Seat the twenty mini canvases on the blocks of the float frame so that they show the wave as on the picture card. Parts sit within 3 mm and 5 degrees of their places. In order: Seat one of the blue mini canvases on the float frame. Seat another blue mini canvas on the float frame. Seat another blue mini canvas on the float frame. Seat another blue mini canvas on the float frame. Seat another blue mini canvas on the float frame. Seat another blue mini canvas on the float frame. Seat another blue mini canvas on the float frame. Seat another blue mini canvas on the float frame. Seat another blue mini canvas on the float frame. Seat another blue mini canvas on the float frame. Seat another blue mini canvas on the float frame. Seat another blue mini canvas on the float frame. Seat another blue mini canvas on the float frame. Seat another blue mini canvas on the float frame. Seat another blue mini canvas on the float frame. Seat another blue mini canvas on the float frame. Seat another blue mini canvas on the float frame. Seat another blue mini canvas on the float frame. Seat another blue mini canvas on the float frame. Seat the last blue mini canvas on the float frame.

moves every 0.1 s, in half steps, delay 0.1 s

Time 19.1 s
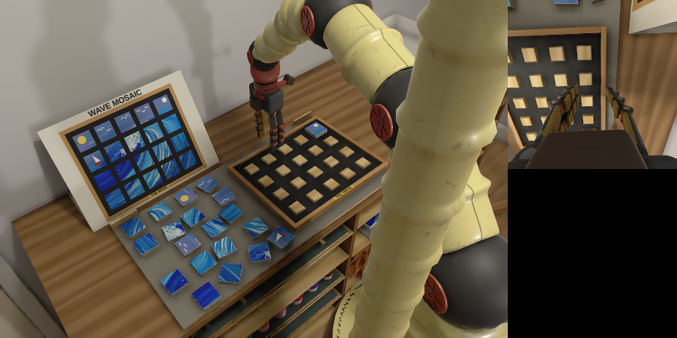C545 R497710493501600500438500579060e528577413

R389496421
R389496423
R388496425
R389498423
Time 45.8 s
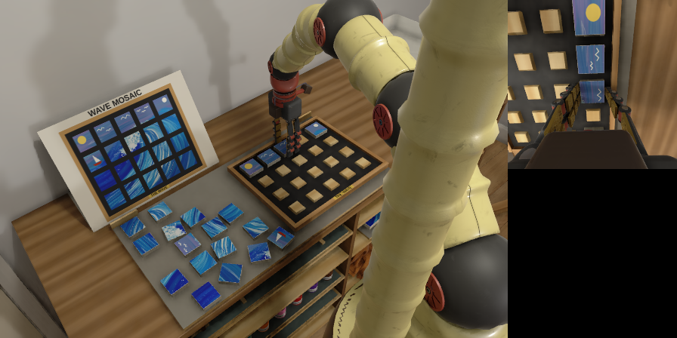C545 R513722499501600499438501579058e535586420

hold
R500496498
hold
hold
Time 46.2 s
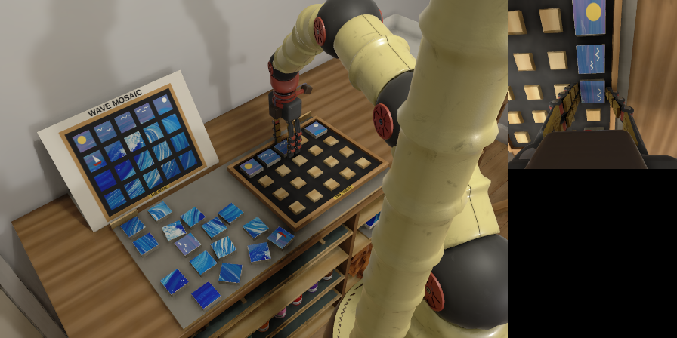C545 R513722499501600500438501579058e535586420

hold
hold
R502496496
hold
hold
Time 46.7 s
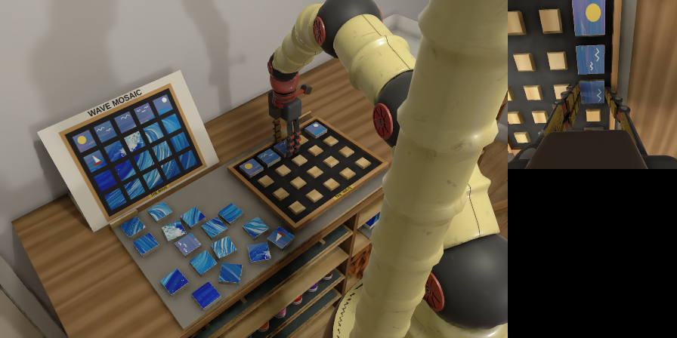C545 R513722499501600500438500579053e535586420

hold
R502480498
R500462498
R494452495
R485460487498500502506
